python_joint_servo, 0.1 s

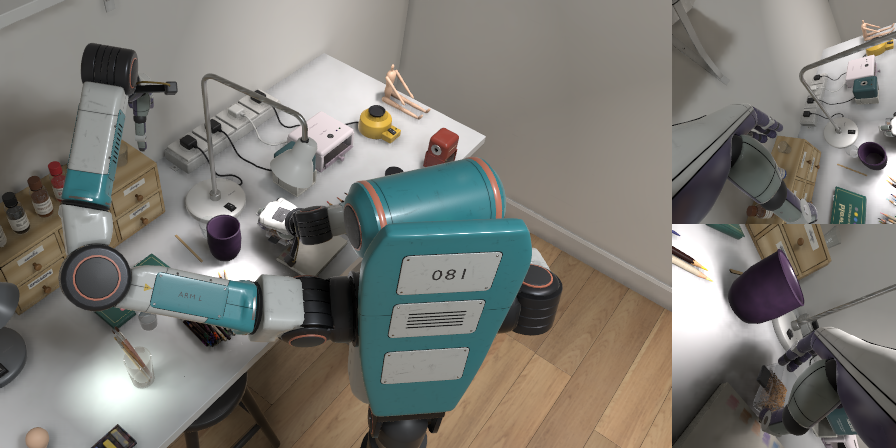R joints 84 0 -97 99 -156 71 -128, 498 225 39, 42 -10 -90, 58 80 18, 59, tips 16 9 122, 23 83 123, 6 83 123, -8 28 65, -17 31 57. L joints 24 109 23 94 108 -89 11, 413 471 451, 0 0 -100, -100 0 0, 93, tips 15 10 122, 21 -103 119, 4 -105 123, -13 -106 119, -28 -101 98. Torso joints 276. Camera -599 270 1277, 66 -11 -74, -11 -99 6
right.servo_j([1.474, -0.007, -1.699, 1.720, -2.731, 1.247, -2.238])
right.gripper.move(0.059)
right.move_thumb(0.016, 0.009, 0.122)
right.move_index(0.023, 0.083, 0.123)
right.move_middle(0.006, 0.083, 0.123)
right.move_ring(-0.008, 0.028, 0.065)
right.move_little(-0.017, 0.031, 0.057)
left.servo_j([0.419, 1.908, 0.399, 1.632, 1.884, -1.557, 0.189])
left.gripper.move(0.093)
left.move_thumb(0.015, 0.010, 0.122)
left.move_index(0.021, -0.103, 0.119)
left.move_middle(0.004, -0.105, 0.123)
left.move_ring(-0.013, -0.106, 0.119)
left.move_little(-0.028, -0.101, 0.098)
torso.move(0.276)

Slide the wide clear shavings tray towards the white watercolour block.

right.servo_j([1.511, 0.105, -1.720, 1.777, -2.650, 1.011, -2.405])
right.gripper.move(0.044)
right.move_thumb(0.017, 0.028, 0.120)
right.move_index(0.023, 0.074, 0.123)
right.move_middle(0.006, 0.073, 0.122)
right.move_ring(-0.008, 0.028, 0.063)
right.move_little(-0.017, 0.031, 0.058)
left.servo_j([0.419, 1.906, 0.397, 1.635, 1.881, -1.557, 0.189])
torso.move(0.277)
